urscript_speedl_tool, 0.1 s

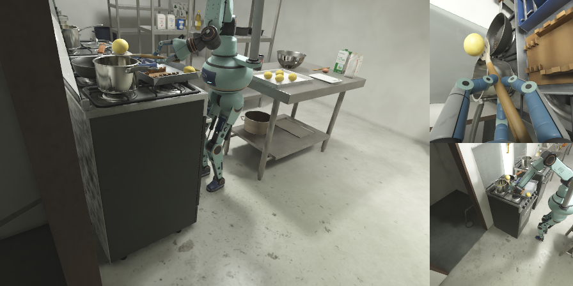R -227 267 1191, -90 42 6, 42 90 -10, 9, tips 0 -15 145, 5 4 146, -13 8 146. Base. Camera 1314, 5 49 87, 100 -10 0

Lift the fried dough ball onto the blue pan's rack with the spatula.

speedl(in_tool([0.072, 0.011, 0.005, 0.03, 0.45, 0.19]), a=5)
rq_move(241)
set_thumb([0.000, 0.000, 0.000])
set_index([0.000, 0.000, 0.000])
set_middle([0.000, 0.000, 0.000])
set_base([0.000, 0.000, 0.00])
